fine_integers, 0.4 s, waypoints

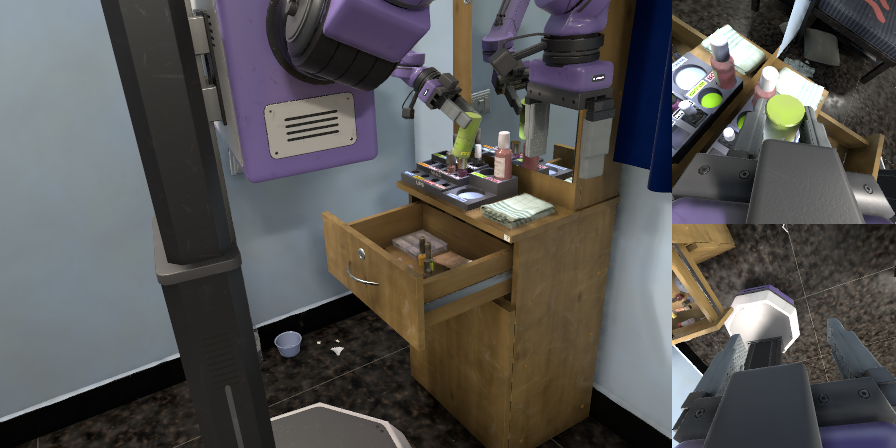R 365 -214 919, 0 0 -100, 0 -100 0, 94. L 540 290 839, 36 -74 -56, -85 -51 12, 40. Base. Camera -116 -764 1159, 26 87 -41, 94 -33 -9
36547,-21382,91935,-31405,10,-15,9400,53985,28986,83884,21038,-11010,10134,3983,0,0,0

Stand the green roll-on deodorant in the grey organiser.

36649,-21370,91902,-31407,10,-3,9400,58535,28684,80684,17771,-12285,11974,0,10,0,11
